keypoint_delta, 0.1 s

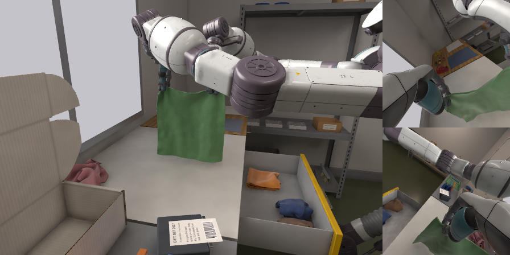R 92 151 929, -1 100 0, -23 0 -97, 0, tips 22 51 152, 29 68 154, 6 65 153. L -109 151 978, 0 100 0, -12 0 -99, 0, tips 23 -52 151, 31 -70 154, 6 -65 152. Base. Camera 1273, 0 31 95, 100 -1 0

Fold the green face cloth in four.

R500500500t503522491i500484494m500495498 L500500500t501482492i499516494m500503499 B500500500
